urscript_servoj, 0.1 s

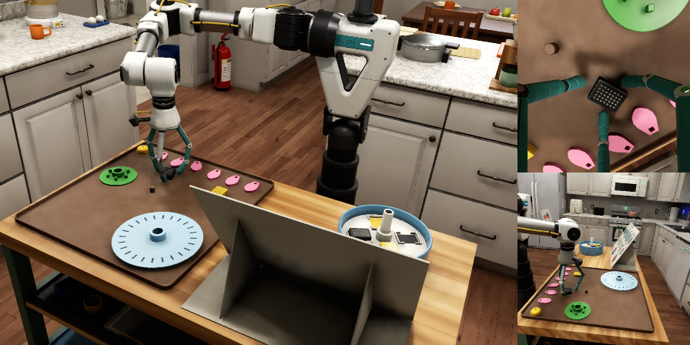R joints 100 80 -107 105 -92 80 7, 436 -399 20, 0 0 -100, -95 -31 0, 54, tips 0 -34 200, 29 17 199, -29 17 200. Torso joints 342. Base. Camera 1444 299 728, -80 -33 -50, -41 91 5
servoj([1.7421, 1.3910, -1.8639, 1.8373, -1.5983, 1.4039, 0.1266])
rq_move(176)
set_thumb([0.000, -0.034, 0.200])
set_index([0.029, 0.017, 0.199])
set_middle([-0.029, 0.017, 0.200])
set_torso([0.342])
set_base([0.000, 0.000, 0.0000])

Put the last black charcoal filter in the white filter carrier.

rq_move(182)
set_thumb([0.000, -0.030, 0.200])
set_index([0.027, 0.016, 0.199])
set_middle([-0.026, 0.015, 0.200])
